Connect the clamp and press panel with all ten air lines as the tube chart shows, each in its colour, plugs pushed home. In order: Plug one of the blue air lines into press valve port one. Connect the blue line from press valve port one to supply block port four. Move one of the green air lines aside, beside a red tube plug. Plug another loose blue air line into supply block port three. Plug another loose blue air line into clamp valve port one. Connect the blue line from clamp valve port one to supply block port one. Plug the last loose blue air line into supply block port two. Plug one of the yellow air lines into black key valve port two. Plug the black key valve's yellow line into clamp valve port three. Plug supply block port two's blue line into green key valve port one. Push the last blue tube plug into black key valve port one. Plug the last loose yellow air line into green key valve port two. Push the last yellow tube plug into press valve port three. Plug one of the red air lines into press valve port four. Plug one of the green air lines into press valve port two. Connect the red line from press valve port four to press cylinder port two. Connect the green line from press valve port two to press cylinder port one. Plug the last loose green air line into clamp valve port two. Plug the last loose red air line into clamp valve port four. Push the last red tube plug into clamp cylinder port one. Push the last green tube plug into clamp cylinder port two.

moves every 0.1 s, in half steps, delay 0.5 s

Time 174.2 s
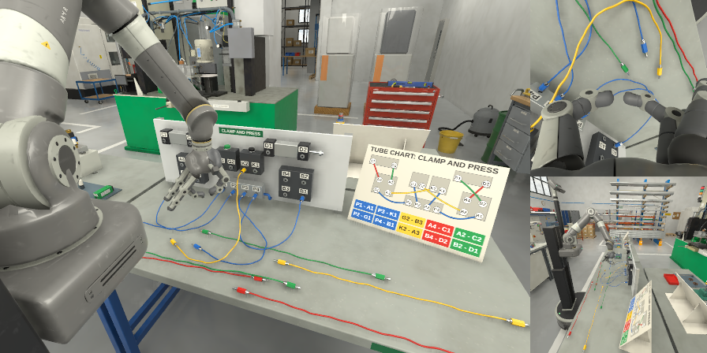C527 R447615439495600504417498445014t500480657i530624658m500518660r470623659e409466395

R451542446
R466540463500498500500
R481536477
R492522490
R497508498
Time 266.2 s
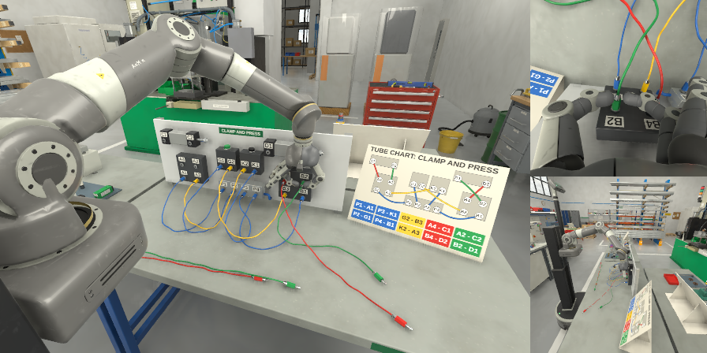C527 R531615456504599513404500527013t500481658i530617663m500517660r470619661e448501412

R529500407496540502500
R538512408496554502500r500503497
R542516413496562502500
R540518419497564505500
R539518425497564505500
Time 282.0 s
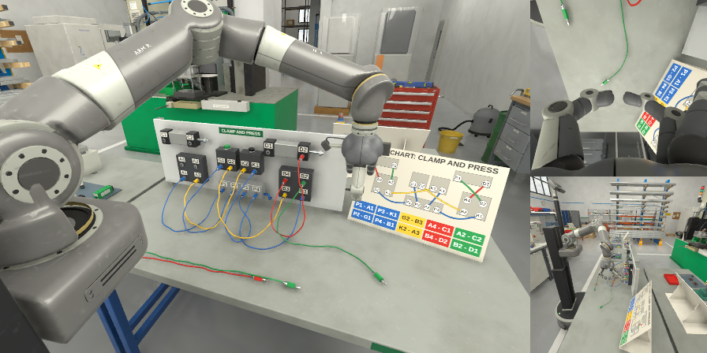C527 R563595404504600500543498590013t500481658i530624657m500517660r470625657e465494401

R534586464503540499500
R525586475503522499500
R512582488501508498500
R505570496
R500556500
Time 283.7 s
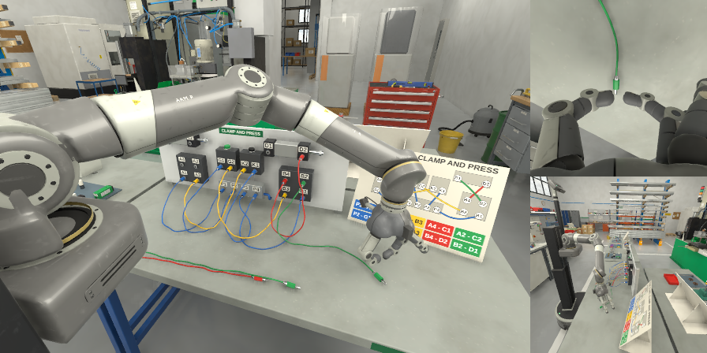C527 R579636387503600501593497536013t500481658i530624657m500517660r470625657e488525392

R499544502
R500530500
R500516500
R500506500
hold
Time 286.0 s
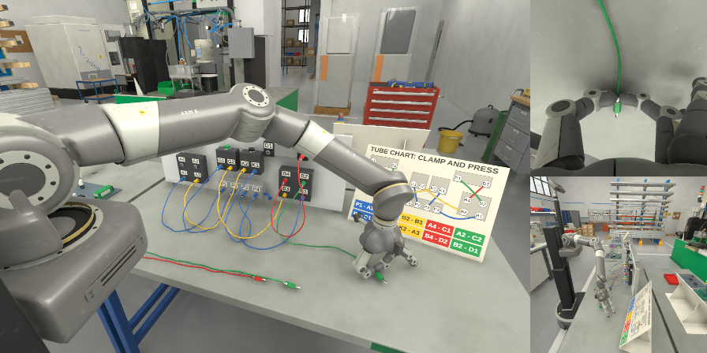C527 R578651389503600501593496538002t500485658i530620661m500511660r470620660e489534392

R446410511499458502500t500507496i500496502m500490494r500496502
R441412513499450502500i500497502m500489494r500497502
R439416515499444502500i500498502m500488493r500498501
R438418516499440502500t500508496i500498502r500498501
R435422519496436502500t500508495i500497502m500487492r500498501
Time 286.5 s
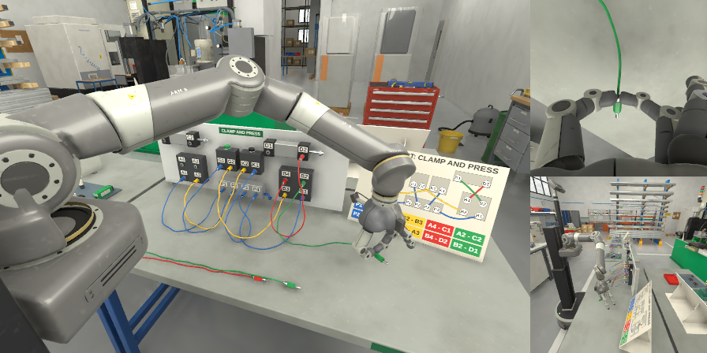C527 R573631390503600502589496546002t500486658i530613666m500511660r470613666e484520396

R434428523496434502500t500509495m500486492r500498501
R436434529496434502500i500497501m500485491r500498502e438450506
R437440530498436503500e437454504
R435446533499436502500t500510494i500498501m500484490r500497502
R435448537497436501500i500498502m500483490r500498501
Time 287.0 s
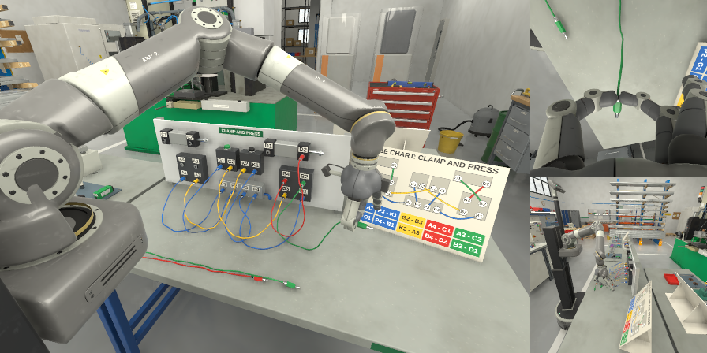C527 R557608394502600503555496584002t500486658i530609669m500511660r470608669e468498401

R433452544497434501500
R433456548497434501500t500511493i500497502m500482488r500497501
R431462551497436501500
R428466557499436502500t500512492i500497501m500481487r500496502
R426474563499438502500
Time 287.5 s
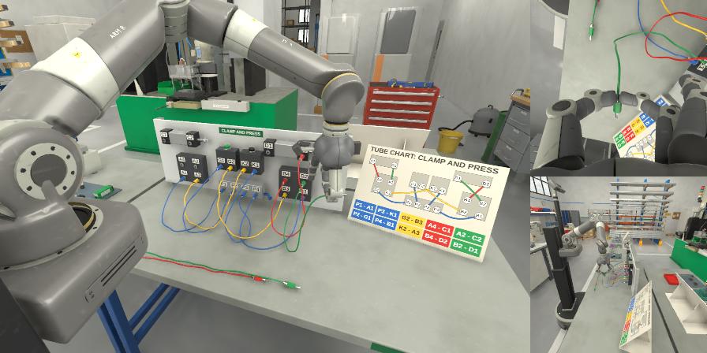C527 R539591402501600502495498600001t500486658i530605671m500511660r470605671e450483402

R427482570499440502500t500513492i500496502m500479486r500496502
R428494575500444500500
R431504578500450500500i500496502m500478485r500497502
R436514581500458500500
R440524583500468500500i500497501r500497501
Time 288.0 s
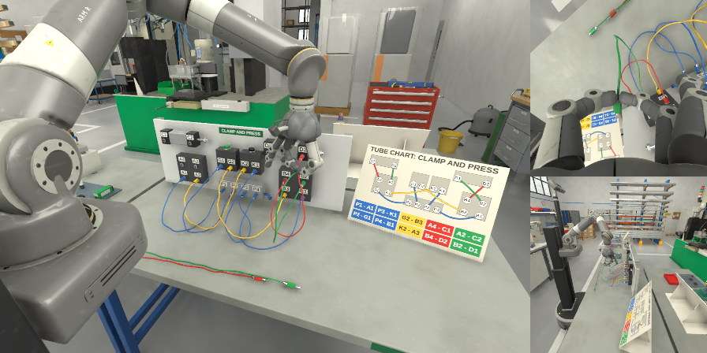C527 R520579417500600501437499578001t500486658i530601673m500510661r470601673e432472400

R450528582500480500500m500480486
R461530579t500509495i500496501m500485490r500496501
R477530572502498501500t500507496i500497501m500488492r500497501
R496530561i500499501r500499501
R507524546t500508495i500501500m500486491r500501500
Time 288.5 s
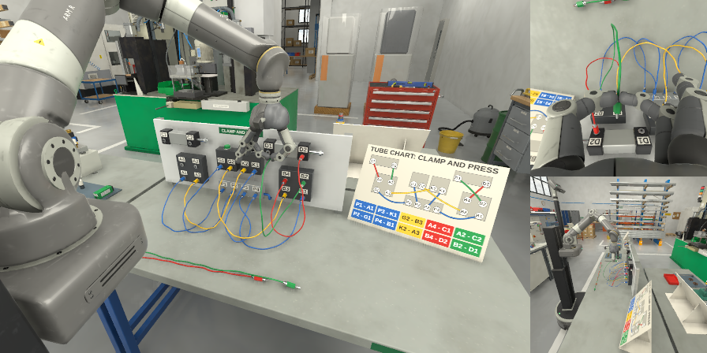C527 R502579436500600500410500543001t500486658i530597675m500510661r470597675e419471400

R511518532t500509495m500485490
R506512520i500501500m500484489
R504506509500500500500
hold
hold
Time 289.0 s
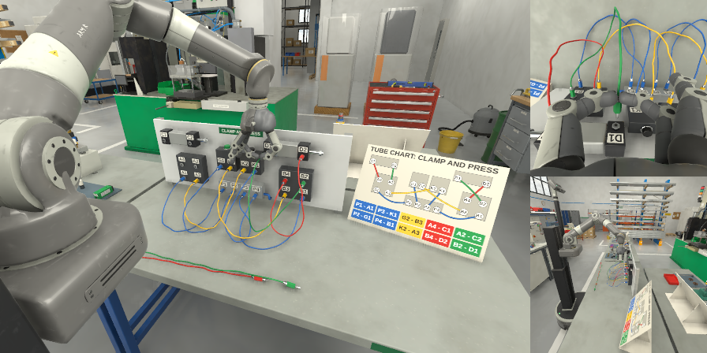C527 R494588458500600500406500534001t500486658i530593677m500511661r470593677e418480407

hold
hold
hold
hold
R505498508503498499500
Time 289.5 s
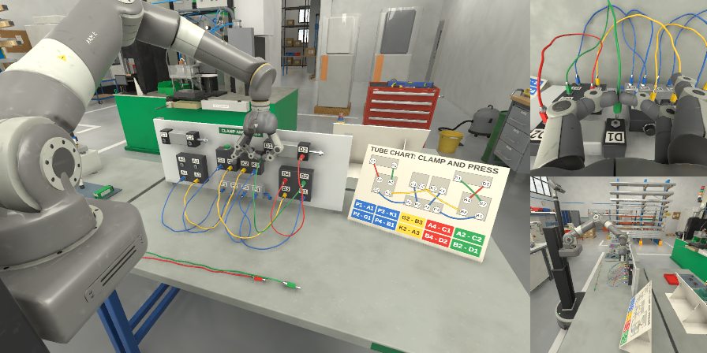C527 R495591462500600500406500534001t500486658i530594677m500510661r470594677e420484409

R509498512
R507500511
R504502509
R503502507
R502502504
R503502507
R502500508501498498500
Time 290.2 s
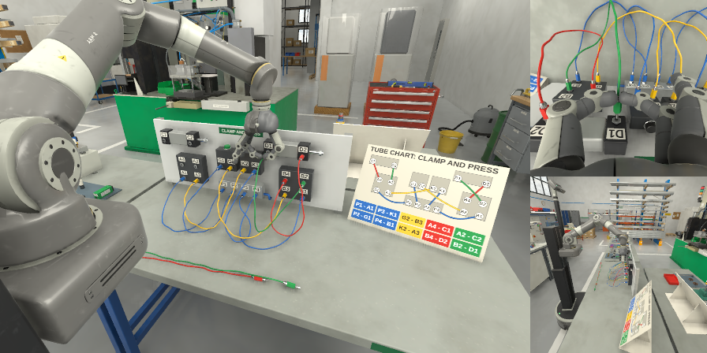C527 R497590463500600501406500533001t500486658i530594677m500510661r470594677e421485410

R500494507509496496500
R500488507517494496500t500510494m500483488
R499490506512494496500t500511493m500481487
Rt500513492m500479485
Rm500478484
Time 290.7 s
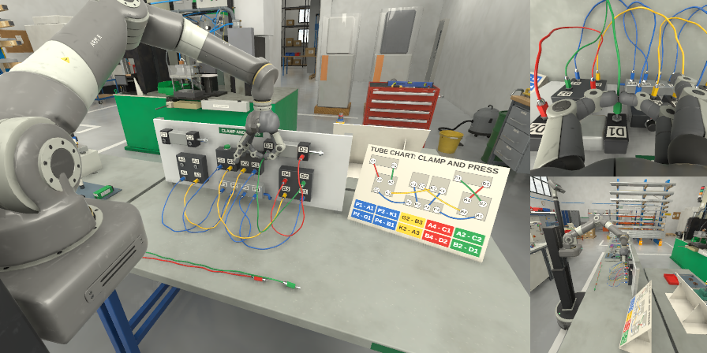C527 R497591465500600501406500533001t500486658i530594677m500510661r470594677e422486410

Rt500514491
R501498503
hold
hold
hold
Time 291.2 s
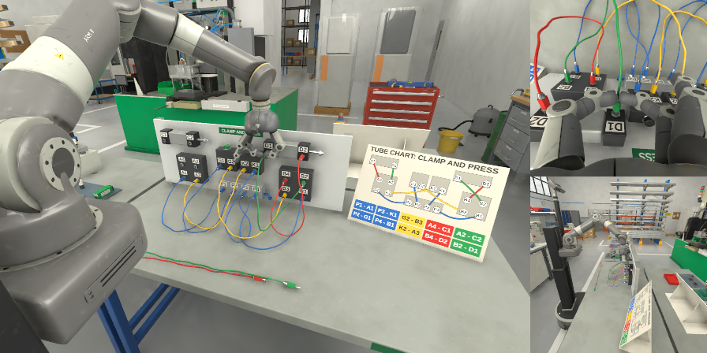C527 R497590466503600508404500530001t500486658i530594677m500510661r470594677e420483409

R500498507503498499500
R501498510504498500500
R502498513507498500500
R502496515508496498500
R502494520507496497500
R501494524
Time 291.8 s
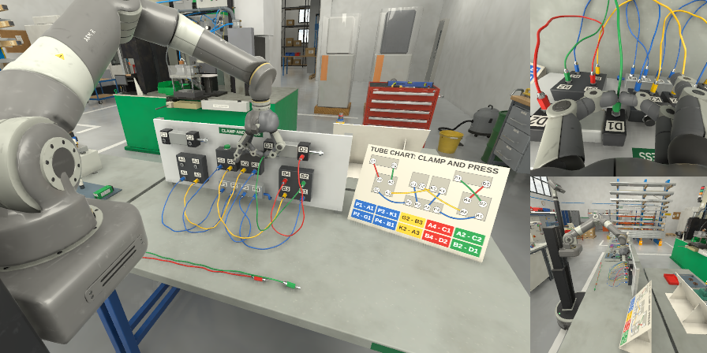C527 R497590466503600508405500530001t500486658i530594677m500510661r470594677e420483409

R504492528
R504490528
R500492526
R500494526
R501496524
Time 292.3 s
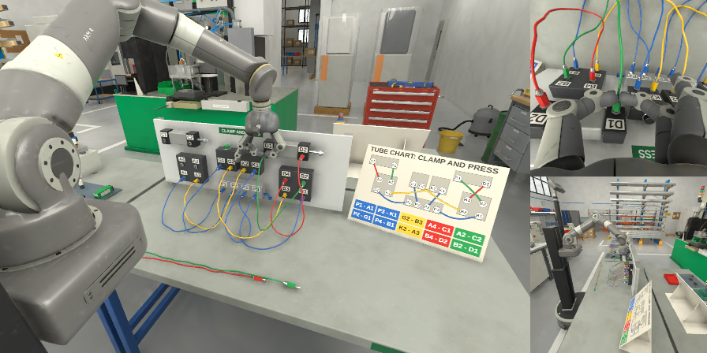C527 R498590467504599512404500527001t500486658i530594677m500510661r470594677e420482408

R503496523
R501496514
R499496506
R497496501
R497496498
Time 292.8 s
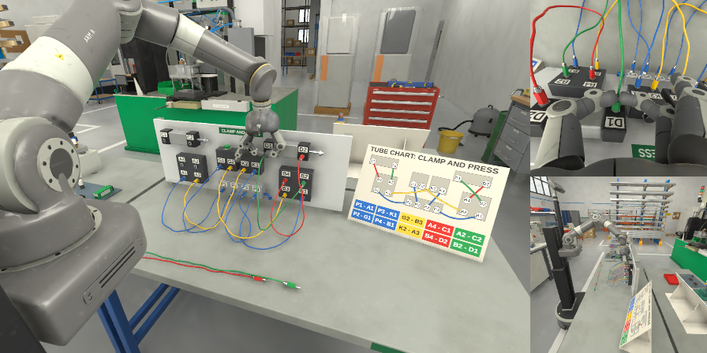C527 R498590468504599512404500527001t500486658i530594677m500510661r470594677e421483409

R495496497
hold
hold
hold
hold
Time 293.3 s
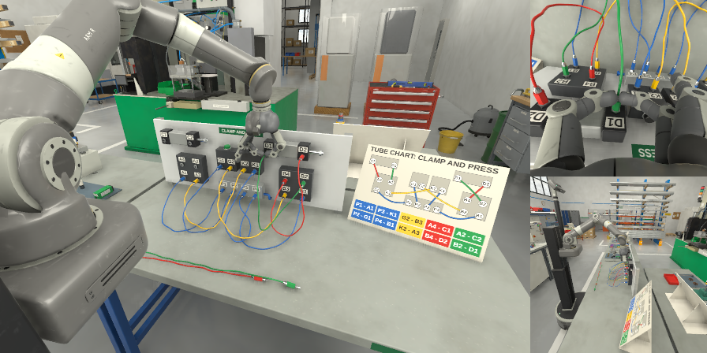C527 R498590468504599513404500527001t500486659i530594677m500510661r470594677e420482408

Rt500510494m500484490
Rt500503498m500495497
R498498499t500499500m500501500
R498498499t500498500m500502500
Rt500496500m500504500
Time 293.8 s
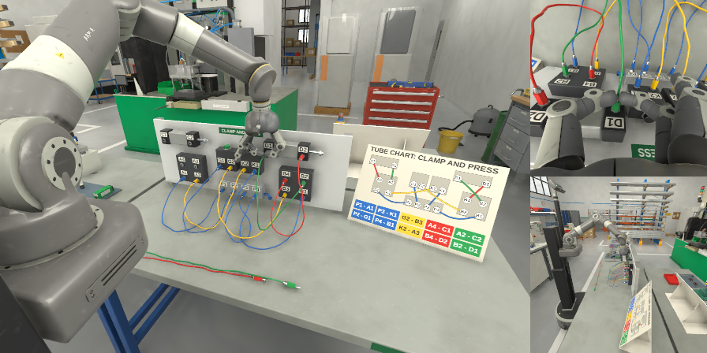C527 R498590468504599513404500527001t500486659i530594677m500510661r470594677e420482408

Rt500495500i500502499m500506500r500502499
Ri500516491m500506500r500516492
Rt500498499i500523487r500520489
Ri500522486m500501499r500519488
Ri500513490r500514490
R500496500r500511491
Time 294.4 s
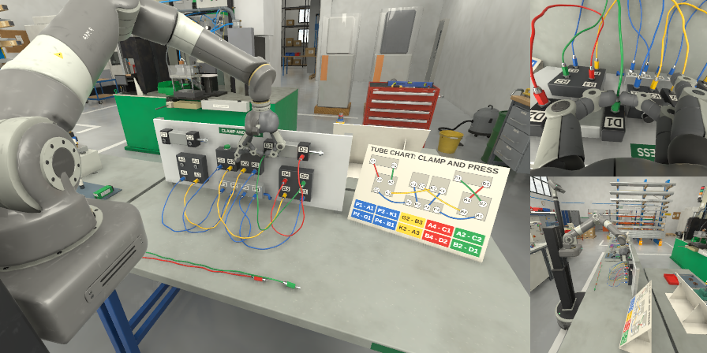C527 R498589468504599514404500527005t500484659i530594677m500512661r470594677e420482408

R499482494i500505496r500507494
R495470485i500506494r500504496
R486466466i500508493
R472472450i500505496
R446488446499492502500i500505496r500501499
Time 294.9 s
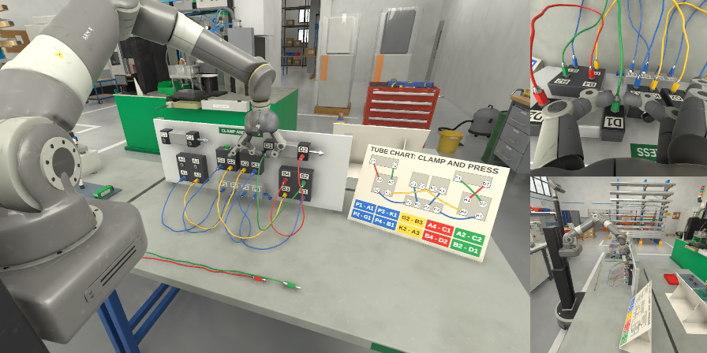C527 R498589468504599514404500527014t500480658i530618663m500517660r470615665e420482408

R424508449497484501500i500501499
R412522456497476501500
R411530462494468501500i500501499
R411534465494462501500
R411538469494458501500
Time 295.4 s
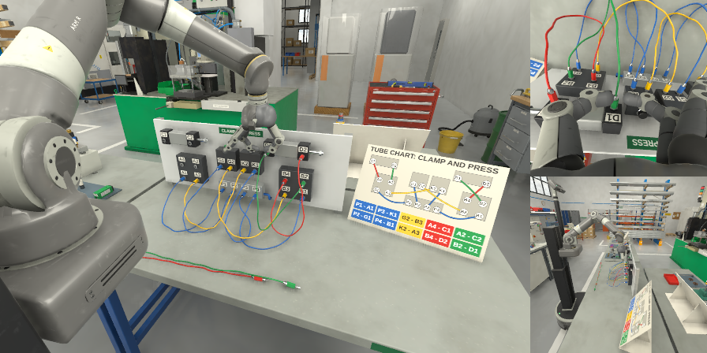C527 R494583461504599514404500527013t500480658i530623658m500517660r470624657e415474403

R410538471494454501500
R410538471494450501500
R410540471494448501500
R410540471496448500500
R411540473496448500500
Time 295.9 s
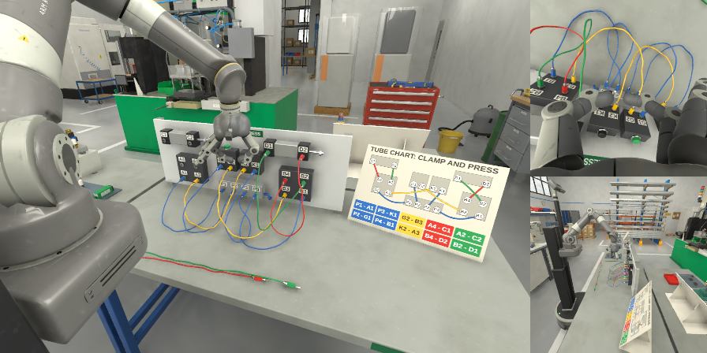C527 R471589449500599512400500502013t500480658i530623659m500517660r470624657e403466394

R410540475496448500500
R410540475496448500500
R411540473497448498500
R409540472497450498500
R409542472497454498500
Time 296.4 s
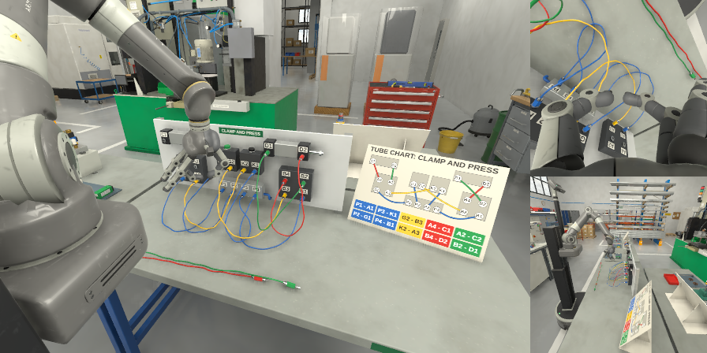C527 R446600441496600506411499455013t500480658i530623659m500517660r470624657e395464389

R411542473497458498500
R411542473497460498500
R411542473497464498500
R411542473498472499500
R412542474500484500500
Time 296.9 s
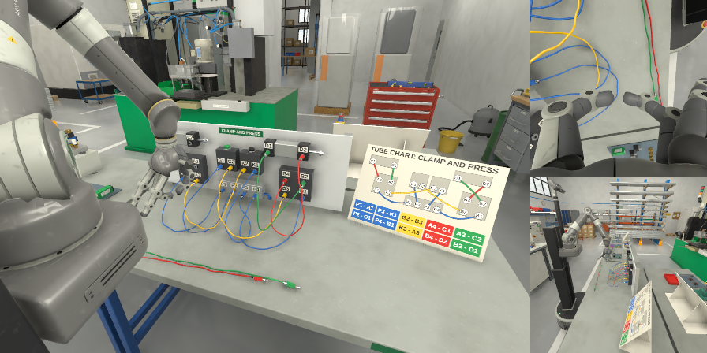C527 R421611434496600500443498418013t500480658i530623659m500517660r470624657e385465386

R417542475500492500500
R426538478500496500500
R439536481
R456536487
R474532493
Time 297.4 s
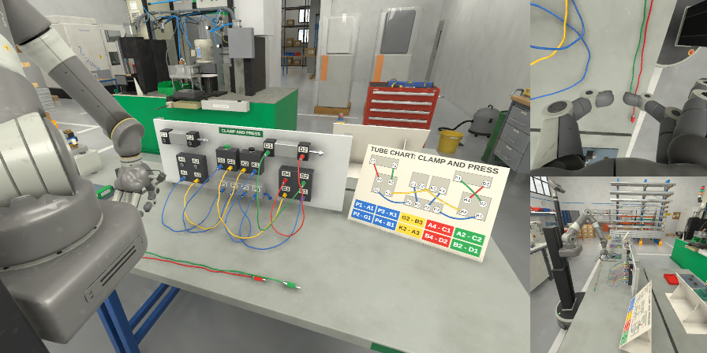C527 R396623427499600497476496403013t500480658i530623659m500517660r470624657e373470383

R488518497
R498506499
hold
hold
hold
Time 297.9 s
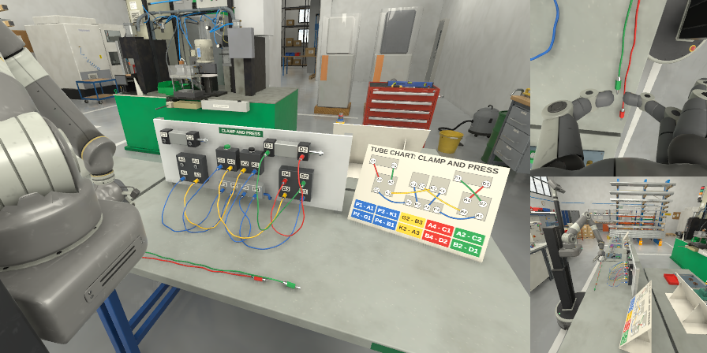C527 R377634421500600497480497402013t500480658i530623659m500517660r470624657e362477382

hold
hold
R511522497500502500500
R517544496500506500500
R514554497
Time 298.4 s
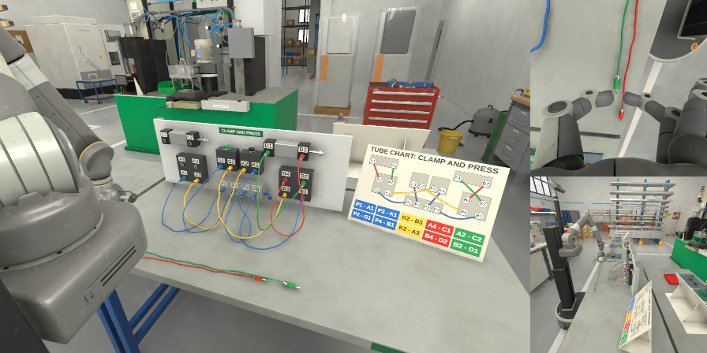C527 R376637421500600497480497402013t500480658i530623659m500517660r470624657e362478383

R506552499500504500500
R503542499
R503530499
R500516500
hold
R500500500
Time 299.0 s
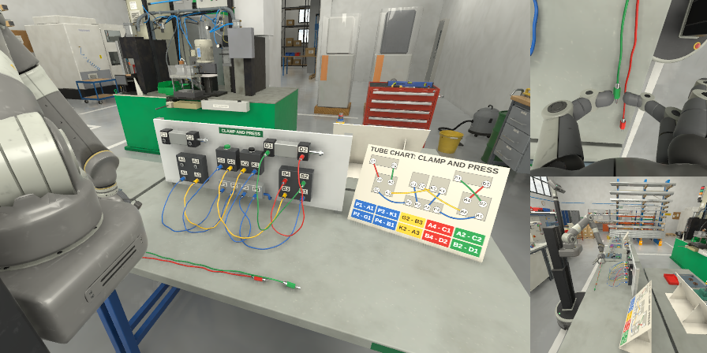C527 R378644421500600496477496403013t500480658i530623658m500517660r470624657e363484389

hold
hold
hold
hold
Rt500505500m500496500
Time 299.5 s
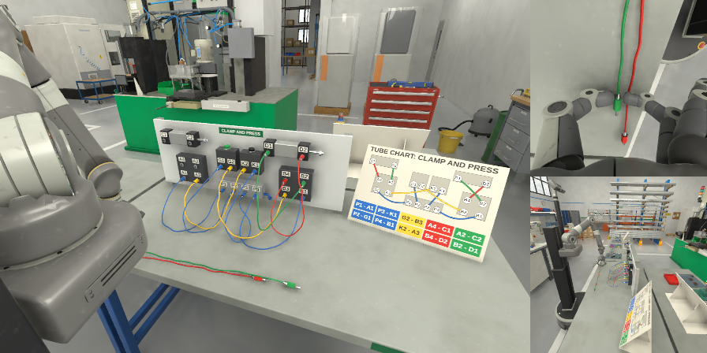C527 R378652420500600496476496403013t500480658i530623658m500517660r470624657e364489393

hold
Rm500496500
Rt500504500m500495500
Rt500504500
Rt500501498i500501499m500497498r500500501
Rt500505495i500498502m500490493r500497503
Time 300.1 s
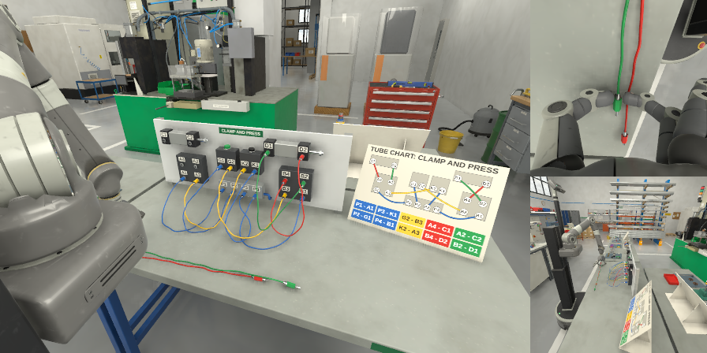C527 R379652420500600497476497403013t500480658i530623658m500517660r470624657e364489393

Rt500506495i500493505m500489492r500493506
R500496500t500505497i500491507m500492495r500493506
R500486500t500506497i500491507m500491496r500492506
R500472500i500496503r500492506
R500458500i500498501r500492506
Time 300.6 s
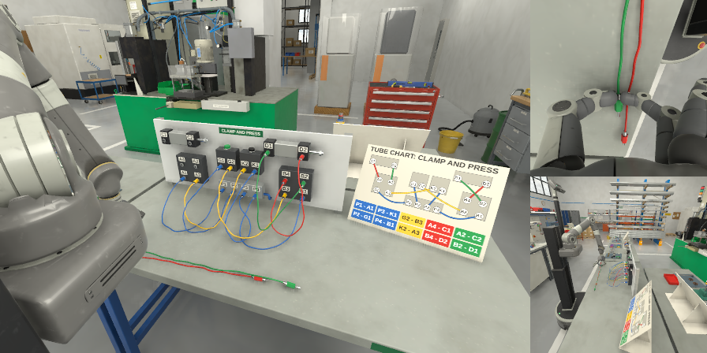C527 R379652420500600497476497403003t500486658i530623659m500512660r470625656e364489393

R500460500m500490495r500492505
R501480498500500500500r500492505
Rt500507496i500496502m500489494r500492505
Rt500508496i500495503r500492505
Ri500494503r500493504
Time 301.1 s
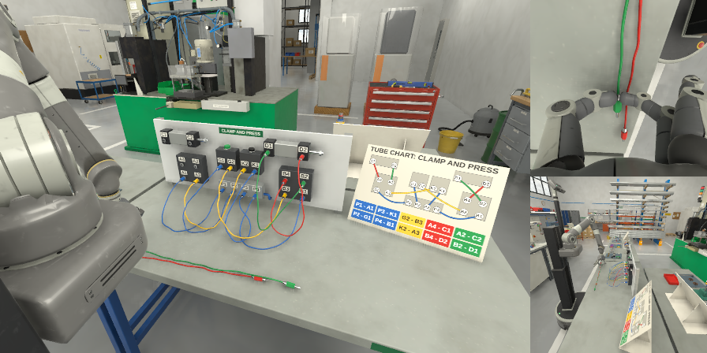C527 R379648420500600497476497403003t500485658i530610669m500511660r470614665e364487391

R502490501i500495503r500496502
R505470508
R514456523500508500500i500496502r500498500
R527454545500522500500i500498501m500488493
R537456562500538500500t500508495m500487492r500497501
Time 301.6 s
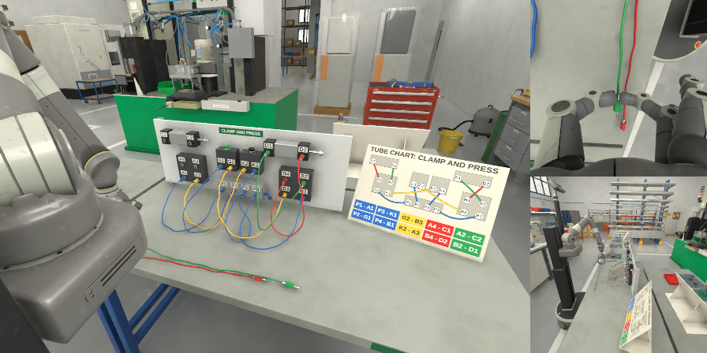C527 R378643420499600497476497403003t500485658i530605672m500511660r470602673e364483388

R543460571500552500500t500510494i500499500m500485491
R543464571501560498500t500511493m500483489
R541468567501562498500t500512492i500498500m500481488
R537472562503564499500t500514491i500497501m500479486
R537474558501564498500m500478486
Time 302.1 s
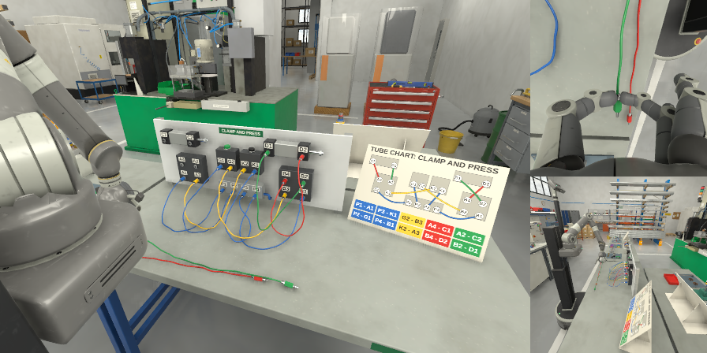C527 R382635425499600497468497405002t500486658i530599675m500511660r470597675e364479385

R537474558501564498500
R536476560501562498500
R536476560501562498500
R538474563501564498500
R540474569501564498500
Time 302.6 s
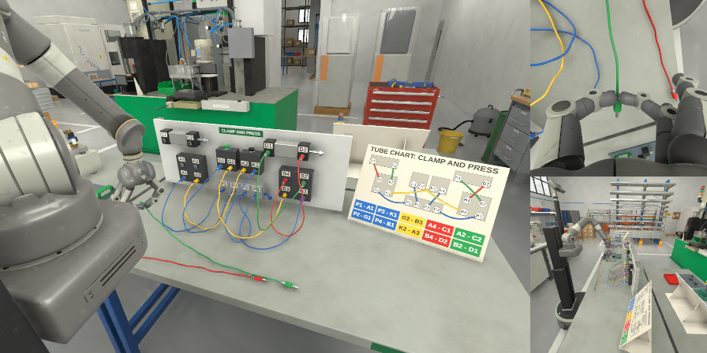C527 R393625444498600499423498436002t500486658i530596675m500511660r470595676e367480388

R543474576501562498500
R543478578500552500500
R543484578500536500500
R537494570500522500500
R528506557
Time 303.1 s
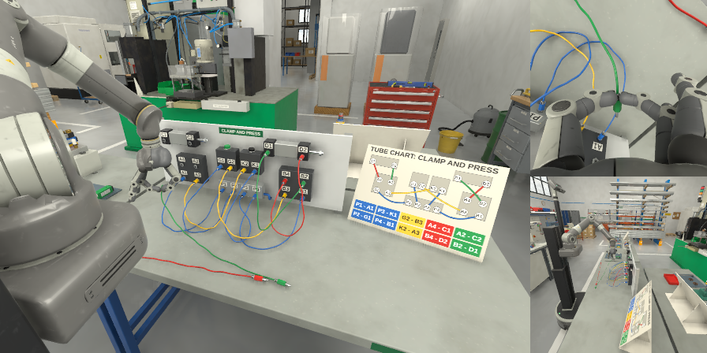C527 R403618461499600500400499492002t500486658i530595676m500511660r470595676e369485394

R519514545
R513516532
R506510520503500499500
R504504509
hold
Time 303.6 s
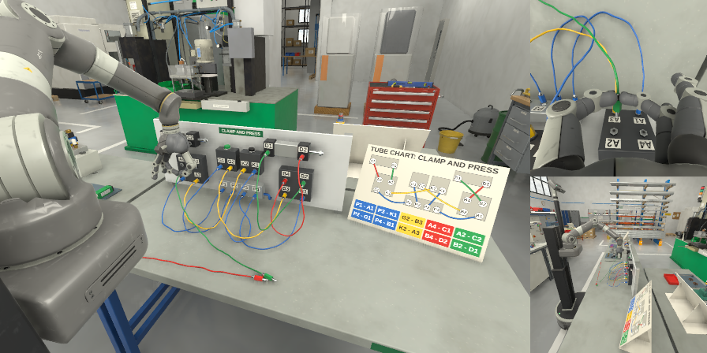C527 R414613480500600499405500532002t500486658i530595676m500511660r470595676e377495405

R502500501
hold
hold
hold
hold
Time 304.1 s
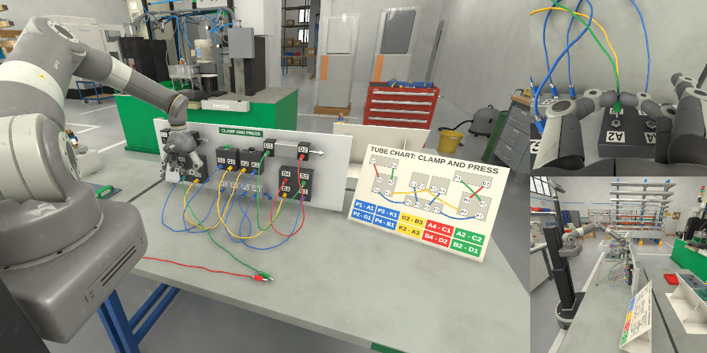C527 R418616490500600500406500534002t500486658i530595676m500511660r470595676e382501410

R504498509500494500500
R507498516503490499500
R508500514
R505502508
R501502506
R501504506
